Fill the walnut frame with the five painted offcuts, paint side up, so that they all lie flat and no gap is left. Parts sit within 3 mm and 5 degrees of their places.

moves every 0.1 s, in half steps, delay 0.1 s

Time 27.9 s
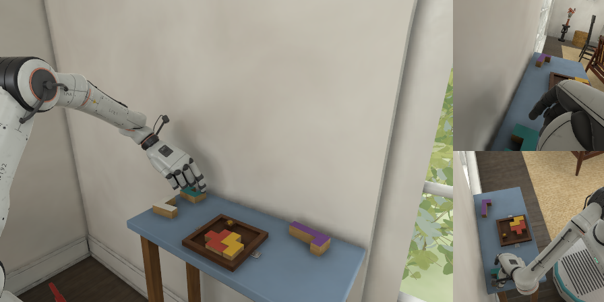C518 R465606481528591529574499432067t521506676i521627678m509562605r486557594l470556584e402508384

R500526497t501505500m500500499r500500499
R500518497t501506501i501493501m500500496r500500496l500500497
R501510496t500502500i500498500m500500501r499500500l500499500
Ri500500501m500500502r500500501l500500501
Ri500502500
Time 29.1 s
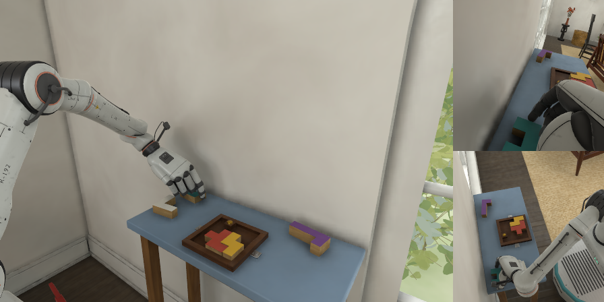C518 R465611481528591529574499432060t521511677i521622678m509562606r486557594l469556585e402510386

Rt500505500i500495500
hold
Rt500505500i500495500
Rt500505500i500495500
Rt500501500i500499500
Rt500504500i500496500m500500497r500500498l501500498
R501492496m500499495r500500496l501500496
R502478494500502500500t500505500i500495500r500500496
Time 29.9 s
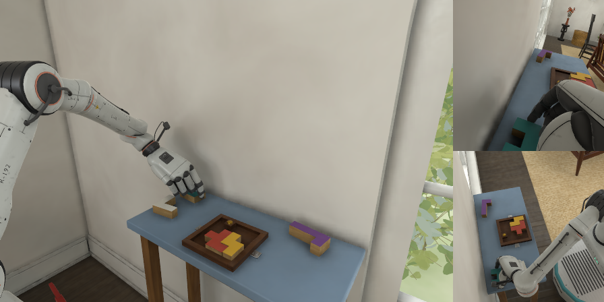C518 R465611481528591529574499432053t521515677i521617678m509562605r486557593l470556584e402510386

R503466487500506500500m500500495r500500496l501500496
R506458477500514500500m500500496r500501496l500501497
R508464465500522500500m500500496l500501497
R511480455500530500500m500501497r500501497l500501498
R513494449500536500500
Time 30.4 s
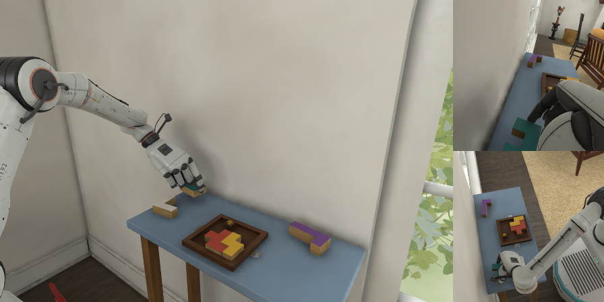C518 R466602476531591526567499425052t521516677i521617678m509561598r486558587l470557579e402508384

R514500447500538500500
R514500447500536500500
R514500447498536499500
R516500446498538499500
R514502447499536502500
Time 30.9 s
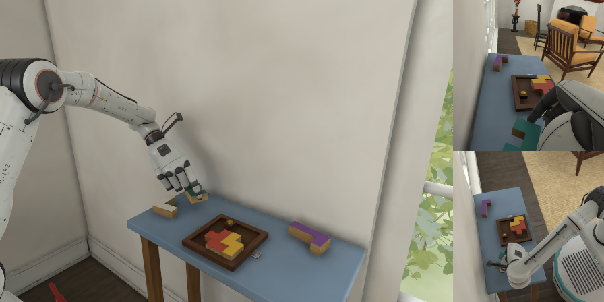C518 R470601462539591515538499408053t521516677i521617678m509562596r486558585l470557577e405509384

R516500446499538502500
R514500447500538500500
R516500446500536500500
R517500444497536500500
R517500447497536500500
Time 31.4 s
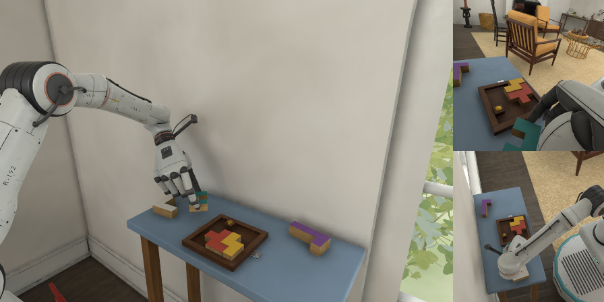C518 R474600448541591501504500400053t521516677i521617678m509562596r486558585l470557577e410510384

R516502449500538500500
R516500446500538500500
R517498444499536502500
R517500447499536502500
R518500445500538500500
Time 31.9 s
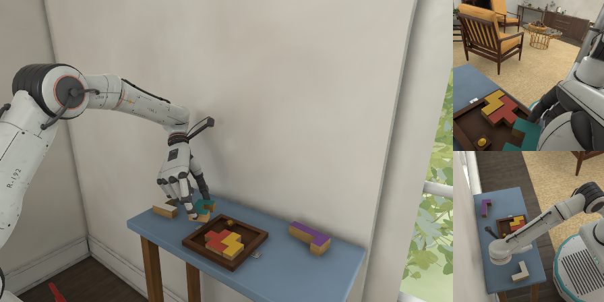C518 R478600433539591487470499405053t521516677i521617678m509562596r486558585l470557577e416511383

R519500448500536500500
R516498451500532500500
R511500460500526500500
R507502472499518502500
R505506484499508502500
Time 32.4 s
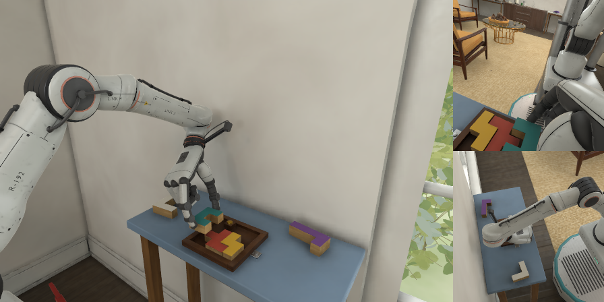C518 R482599420533591476442500419053t521516677i521617678m509562596r486558585l470557577e423511380

R502512491
R499514494
R500514497
R501510496
R501506496
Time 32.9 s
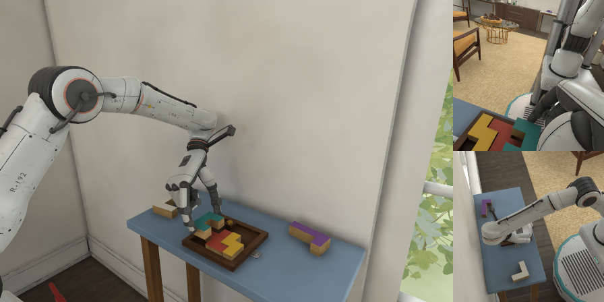C518 R482602418532591474439499421053t521516677i521617678m509562596r486558585l470557577e424512380

hold
hold
R500502497
R500504497
R500508497502500501500
R500508497
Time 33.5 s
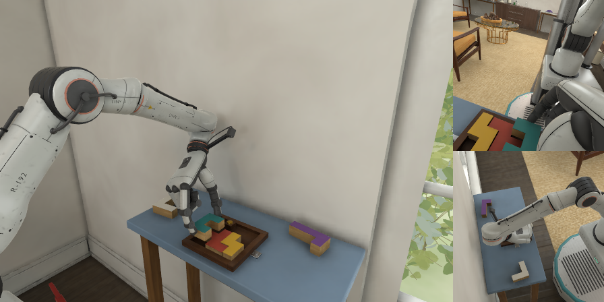C518 R482603418532591474439499421053t521516677i521617678m509562596r486558585l470557577e425512380

hold
R501504496
R501508496
R500510497
R500508497
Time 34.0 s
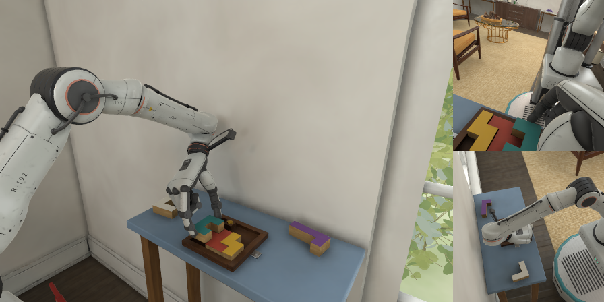C518 R483605418531592475439499421053t521516677i521617678m509562596r486558585l470557577e425513380

hold
hold
hold
R502502494
R502504494500498497500
R502506494
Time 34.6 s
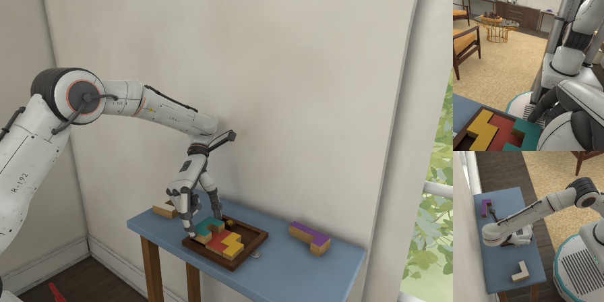C518 R483605418532591475439499421053t521516677i521617678m509562596r486558585l470557577e425513381

R501506496
R501506496
hold
R500508497
R501510498500500500500
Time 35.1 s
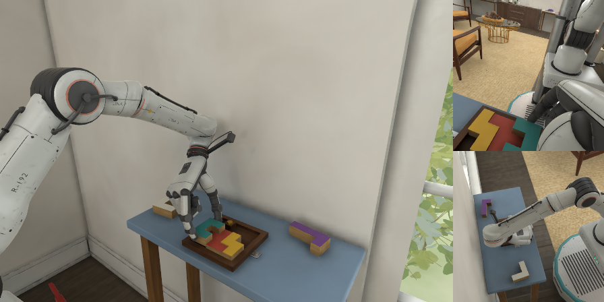C518 R483607418533591475440499420053t521516677i521617678m509562596r486558585l470557577e425513381

hold
R500502497
hold
hold
R498506496501500498500
R498512496501500496500t500504500i500497500
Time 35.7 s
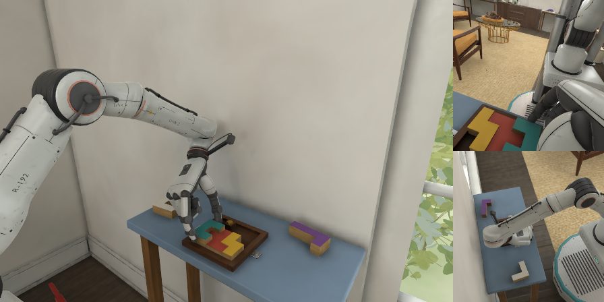C518 R483608418533591475440499420053t521516677i521617678m509562596r486558585l470557577e425513381

Rt500501500i500499500
R498504496t500499500i500501500
Rt500498500i500501500
Rt500498500i500502500
hold
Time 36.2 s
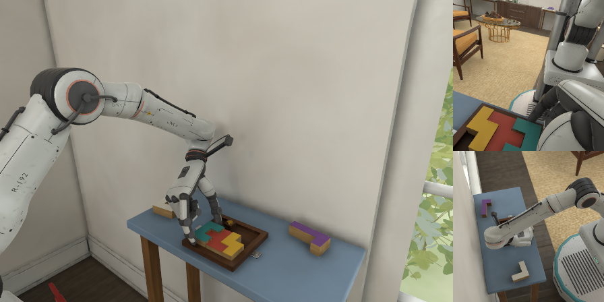C518 R483609418535590475440501420055t521514677i521618678m509562596r486558585l470557577e424513381

Rt500498500i500503500
R503500500t500497500i500504500m500500504r500500503l500500502
R504500501m500499507r500499506
R503502500t501498500m500499507r500499506l500499502
Rm500500505r500500503l500500502
Rm500500503r499500503l500500502
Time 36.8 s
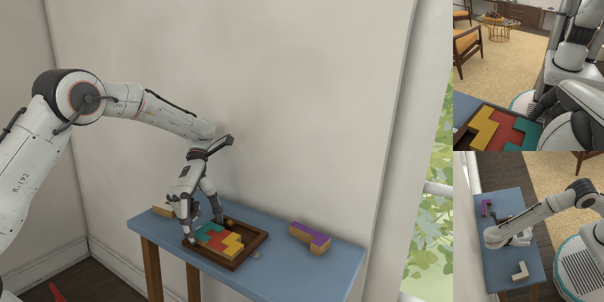C518 R483609418534590475440501420060t521511677i521622678m509561602r486557591l469557579e425514381

Rl500500502
Rl500500502
Rr500500501l501500502
Rl501500502
hold
Rl500499501
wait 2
R503490497
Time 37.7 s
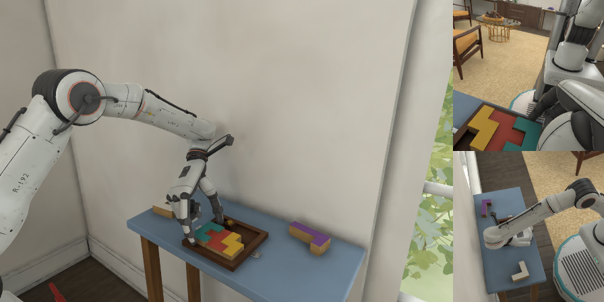C518 R483609418534590475440501420060t521511677i521622678m509561605r486557594l469556584e425514381

R505476497500496500500
R518466494502488501500
R529468493503482500500t500497500i501503500
R542480490506474499500t500491500i501509500
R547494489510468500500t500486500i500514500
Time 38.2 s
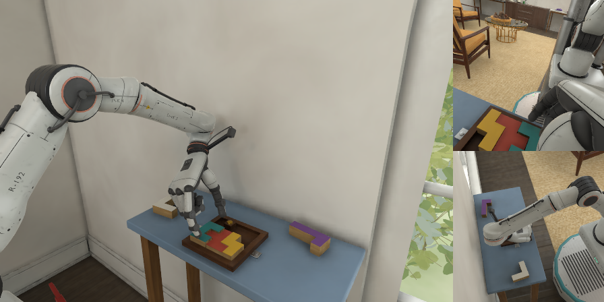C518 R487603418536591479446501416061t521510677i521623678m509561605r486557594l469556584e424511379

R548498488510466500500t500484500i500515500
R550498489511464499500
R552498490511464499500
R556498488508464499500
R559500491504464498500
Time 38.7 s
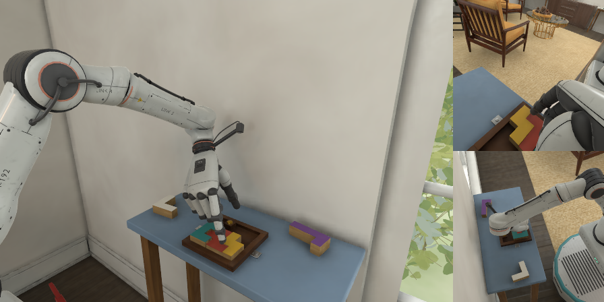C518 R500601417539592499476510403088t521492677i521641678m509561605r486557594l469556584e421505371

R562500491501464496500
R564500490498462493500
R566498492493462492500
R566498492493464492500
R566500492493466492500
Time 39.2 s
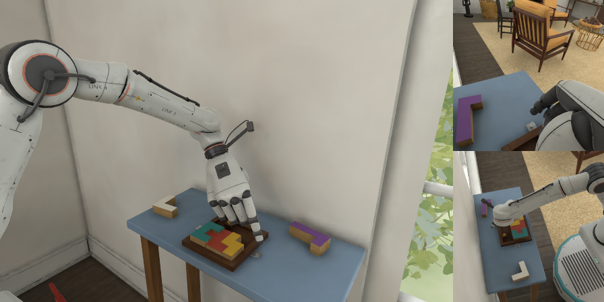C518 R517601416539591513511509401088t521491677i522641678m509561605r486557594l469556584e421503366

R569500491493466492500
R569500491492464491500
R569500491493464492500
R566500492496464492500
R569500491498462493500
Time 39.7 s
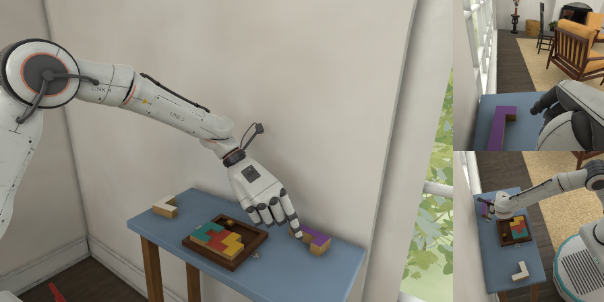C518 R535600415539590520543501410088t521492677i522641678m509561605r486557594l469556584e424502363

R564500490500464497500
R554506490501470498500
R540512492503478497500
R522514495501488498500
R510514498501494498500
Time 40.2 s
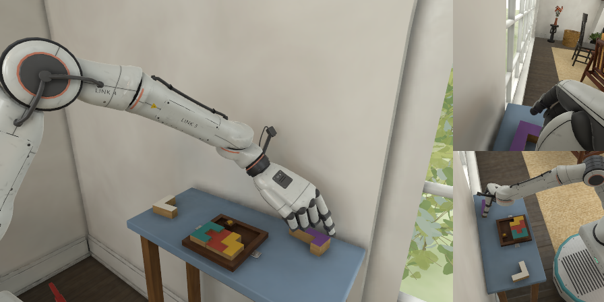C518 R550601415533589530568499426088t521492677i522641678m509561605r486557594l469556584e428502358

R504510498
hold
hold
hold
R501510496
R501520496
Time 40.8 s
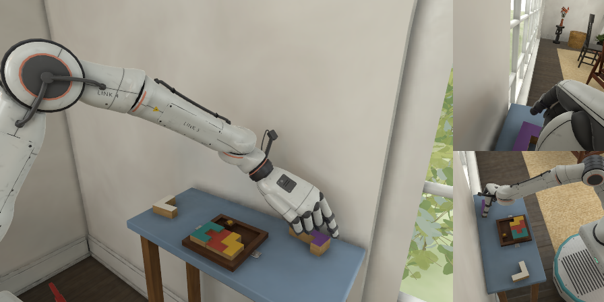C518 R552603415533589531570499428088t521492677i522641678m509561605r486557594l469556584e429503358

R501528496
R500528497t500503500i500498500
R500526497t500505500i500495500
R500522497t500502500i500498500
Rt500503501i500497501m500500499r500500498l501500499
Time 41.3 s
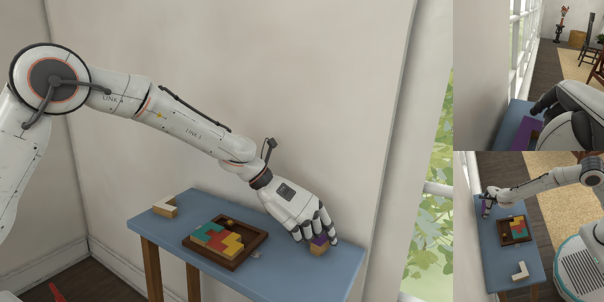C518 R552609414533589531570499428084t521494677i522638678m509561605r486557594l469556584e431504359

Rt500501500i500499500m500500501r500501500l501500501
Rt500504500i500496500m500500499r500500499l501500500
Rt500503500i500497500m500500496r500501496l500500497
Rt500499499i500501499m500500501r500500501l500500501
Rt500503499i500497499m500500502r500500501l500500501
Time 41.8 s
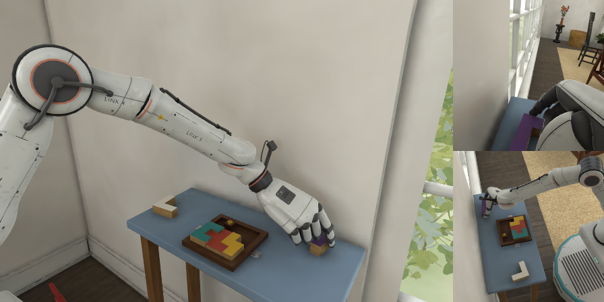C518 R552610414533589531570499428078t522499677i522634679m509562602r486557591l470556582e431505360

hold
Rt500505500i500495500
Rt500502500i500498500
Rt500506501i500495501m500500499r500500499l500500499
Ri500494501m500500496r500500496l501500496
R501492496500498500500t500507501i500493501m500499495
R501482496500496500500m500500495r500500496l501501496
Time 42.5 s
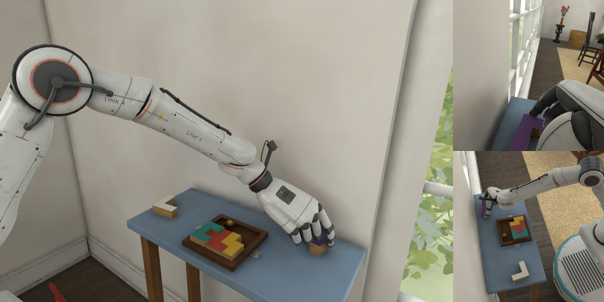C518 R552610414533589531570499428073t522502677i522631678m509562604r486557592l470556583e431505360

R498476493499490502500m500500495r500501496l500501497
R495482491499482504500l500501497
R494490488499474507500m500501497r500501497
R494498485497470510500
R491502485496466512500
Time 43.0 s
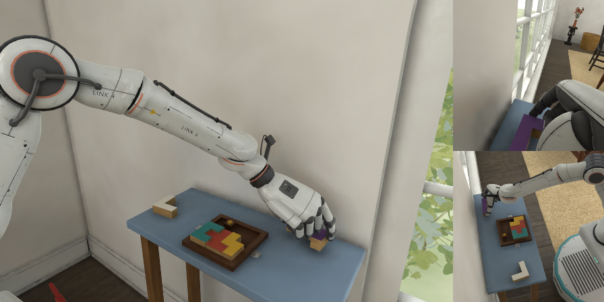C518 R550606413526590534579500438073t521502677i521630678m509562597r486558586l470557578e428502355

R491502485498466512500
R491502485501464508500
R491502485503466505500
R491502485503472503500
R494502488503478503500
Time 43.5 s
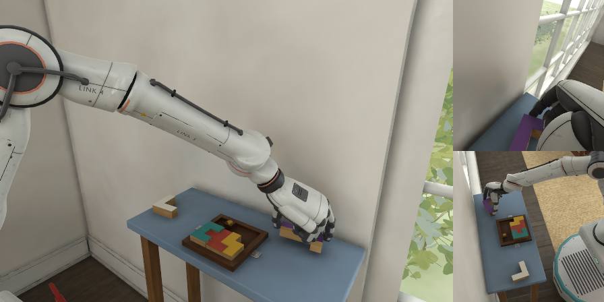C518 R547606410507592538594507466073t521502677i521630678m509562596r486558586l470557577e427499349

R495502491503480503500
R496502489502482501500
R496502489503482500500
R496502489504482501500
R496502489503482503500
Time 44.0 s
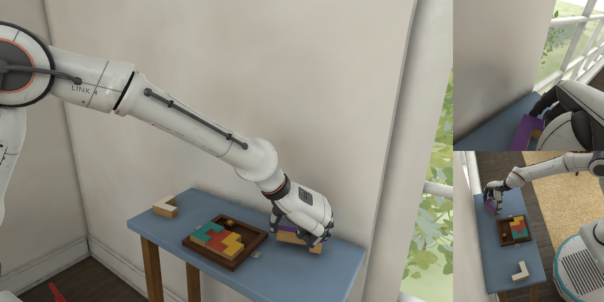C518 R545607408499592540598508484073t521502677i521630678m509562596r486558586l470557577e427499346

R496502489502482501500
R495502491503482500500
R495502491504482498500
R495502491504482498500
R495504491504482498500
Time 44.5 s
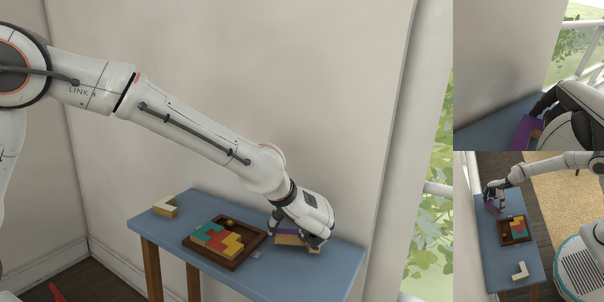C518 R543607407492591541600508501073t521502677i521630678m509562596r486558586l470557577e429499344

R494504488507478495500
R490504487508472493500
R491504485506472492500
R492504488506472492500
R493504489505476494500
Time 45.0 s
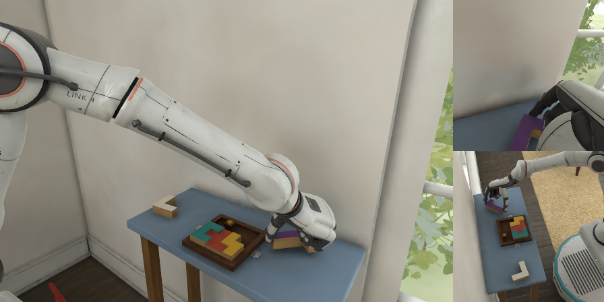C518 R540607405487590543597503523073t521502677i521630678m509562596r486558586l470557577e431500341

R496502492503484497500
R498506493500490500500
R498512496502496501500
R500516497
R501516496t500506500i500494500m500500499r499501499l500500499
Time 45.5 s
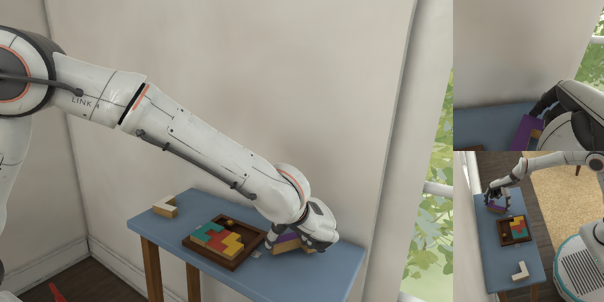C518 R539608403484589542593500537073t521502677i521630678m509562596r486558586l470557577e433501340

R503510497t500503500i500497500r500501500
Rt500499500i500501500m500500501r500499500l500500501
Rm500500501r500499501l500500501
R500502497t500498500i500502500
Rt500498500i500502500
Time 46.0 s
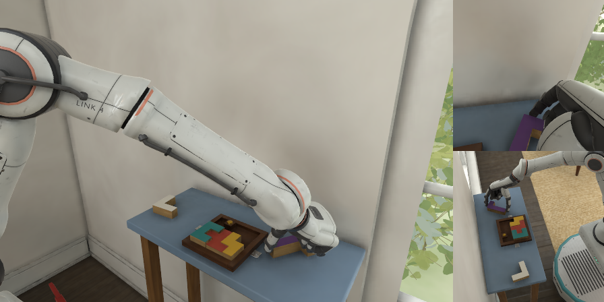C518 R539610403484589543593500536075t521501676i521632678m509562597r486558586l469557578e434502340

Rt500497500i500503500
Rt500495500i500505500m500500504r500500503l501500502
Rm500499506l501498504
Ri500503500m500499507
Rr500500503l501499504
Rm500500503r500500503
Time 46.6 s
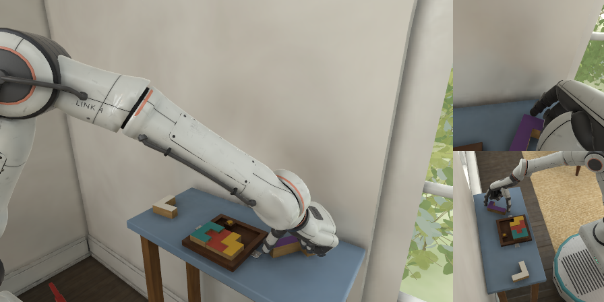C518 R539610403484589543593500536084t521495676i521638678m509561602r486558589l469555581e434502340

Rr500500503
Rr500500503l500500501
Rl500500501
hold
R500502500493500497500
R497500503482500493500
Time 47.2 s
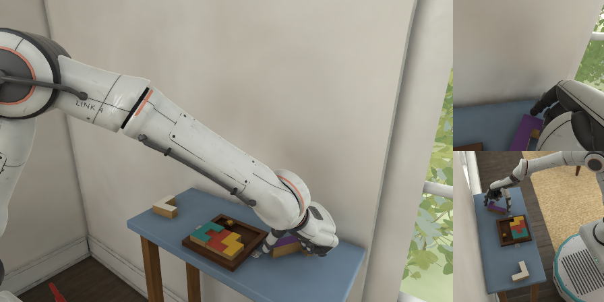C518 R539610403484589543593500536084t521495676i521639678m509561605r486557594l469555584e434502340

R495498506474500491500
R494500508469500488500
R495500509469500488500t500503501i500497501
R495500509470500489500t500506501i500494501m500500497r500500497l501501497
R499500504481500492500t500502500i500498500m500501500r500499500l501500500
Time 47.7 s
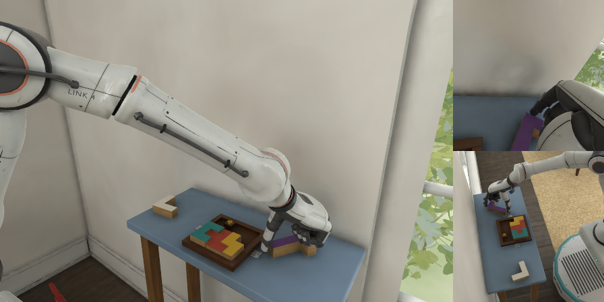C518 R538610404492597521593500536083t521495677i521638678m509561605r486557594l469555585e429499343

R500500500491500495500t500503500i500497500m500500497r500500498l501500498
Rt500498499i500502499m500500502r500500502l500500502
Rt500498500l500500501
hold
Ri500501500
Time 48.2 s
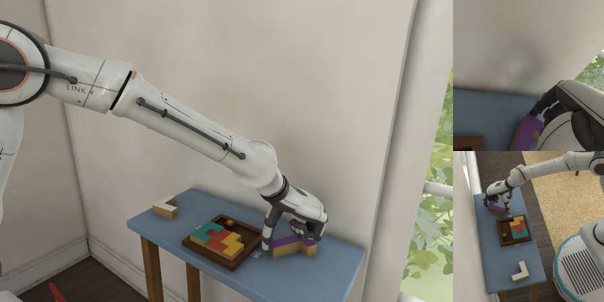C518 R538610405496599512593499536079t521498677i521635678m509562605r486557593l470556584e427499345

hold
R501504496
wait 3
Rt500504500i500494500
hold
Ri500494500
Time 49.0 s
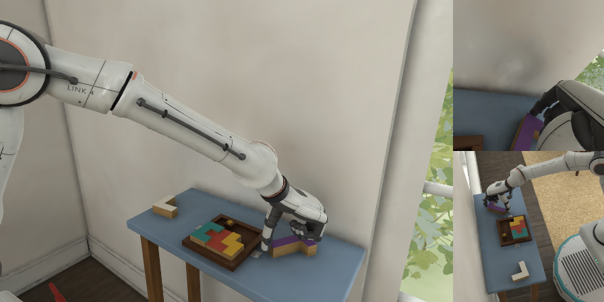C518 R538610405496599512593500536080t521497677i521635678m509562605r486557594l470555584e427499345

Rt500503500i500494500
Rt500501500i500498500
Rt500504501i500496501m500500497r500500497l500500498
R501494496m500499495r500500496l501500496
R499480494500498500500t500506501i500495501r500500496
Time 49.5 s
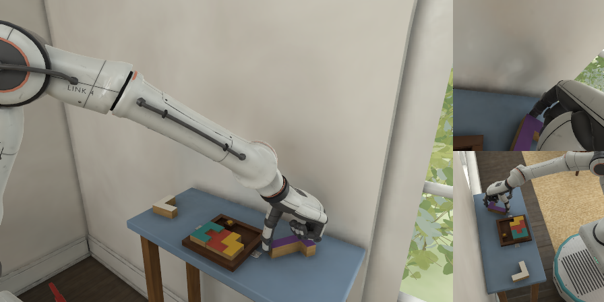C518 R538610405496599512593500536074t521500677i521629678m509562604r486557592l470555583e427499345

R497466497500492500500t500505500m500500495r500500496l501501496
R492454501502484501500r500500496
R486458504502476501500m500501497r500501496l500501497
R482476506500468500500m500501497l500501498
R480492509500464500500
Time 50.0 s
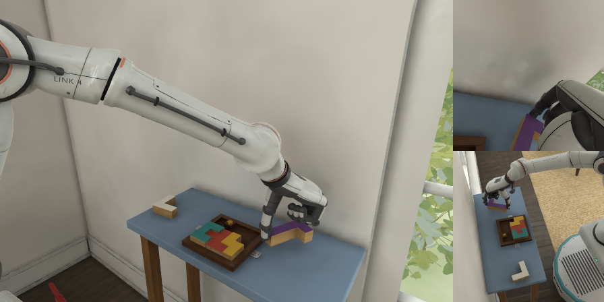C518 R535600406494599511587500549074t521500677i521629678m509562597r486558586l470557578e424497343

R478498511502462501500
R477500510502462501500
R478502508502462501500
R478500508502462501500r499501499
R477500510502462501500
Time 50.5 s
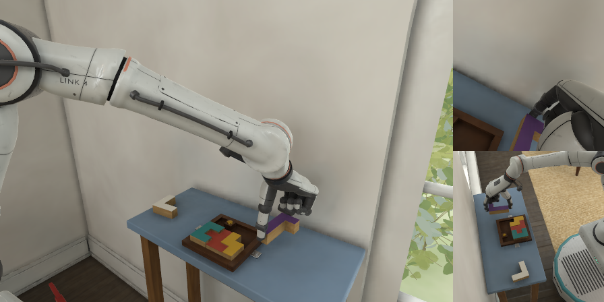C518 R529599409491599508565500576074t521500677i521629678m509562595r486558586l470557577e426498343

R477500510502464501500
R477502510502464501500
R477502510502462501500
R478500511500462503500
R478502511500462503500
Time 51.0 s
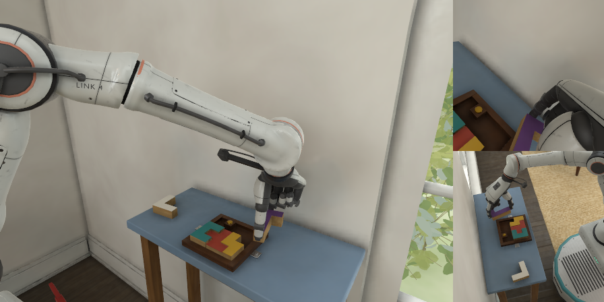C518 R522599413490599504534499594074t521500677i521629678m509562595r486559585l470557577e430500344

R477502510500462503500
R475502508500462503500
R477500510502464501500
R476500511500464500500
R476500511499464502500
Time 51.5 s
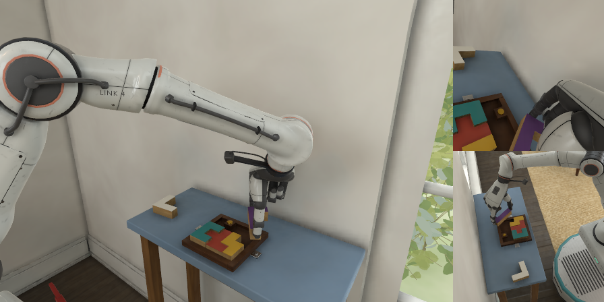C518 R516599416489599501499499600074t521500677i521629678m509562595r486559585l470557577e436504347

R476502511500462503500
R478502511500462503500
R477500510499462502500
R477500510500464500500
R476500511500462500500
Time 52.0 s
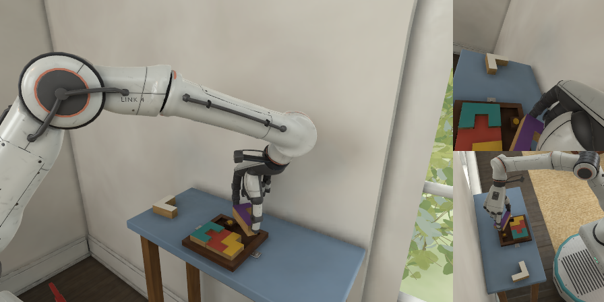C518 R509598419490599496464500593074t521500677i521629678m509562595r486559585l470557577e441508351

R476500511499462502500
R476500511499462502500
R476500511500462503500
R477502510499464502500
R478502508499466502500
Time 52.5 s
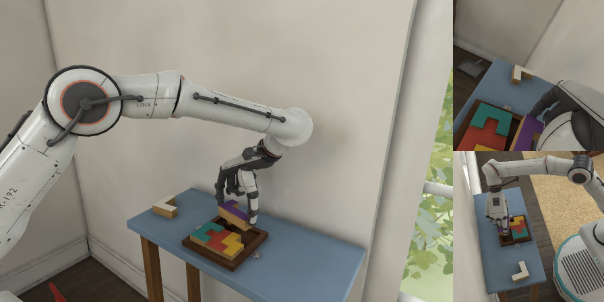C518 R502598423492599493433500574074t521500677i521629678m509562595r486559585l470557577e444512357

R482502506499474502500
R489502504499482502500
R494504501499490502500
R498510499
R500516497
